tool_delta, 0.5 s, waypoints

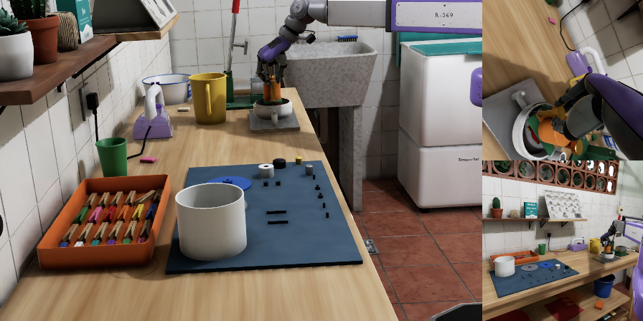R 75 370 1859, -1 96 27, -95 8 -29, 16, tips 14 31 122, 25 63 123, 6 62 123, -8 29 69, -16 30 59. Base. Camera 513, -2 32 95, 100 6 0

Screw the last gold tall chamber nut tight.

R499501500526506598486t501505499i499497499m500499500r500500498l500501498
